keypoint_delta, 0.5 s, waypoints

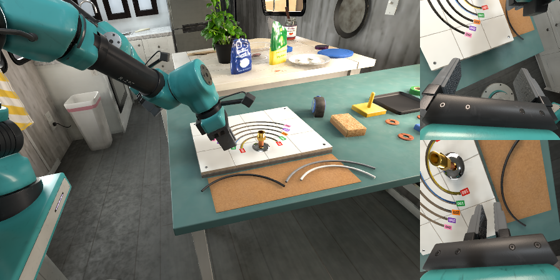R 16 347 520, 39 92 -1, -1 0 -100, 16. L -163 278 649, 60 73 -32, -35 -12 -93, 94. Camera 1327, -5 54 84, 100 10 0

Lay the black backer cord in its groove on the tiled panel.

R534556469 L500500500
